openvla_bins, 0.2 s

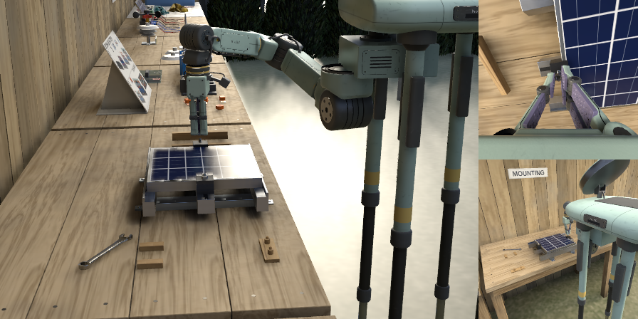R -108 -86 1815, 1 95 31, -7 31 -95, 11. Base. Camera 599, -1 -95 -31

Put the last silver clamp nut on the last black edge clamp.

128 129 128 128 128 128 0 128 128 128
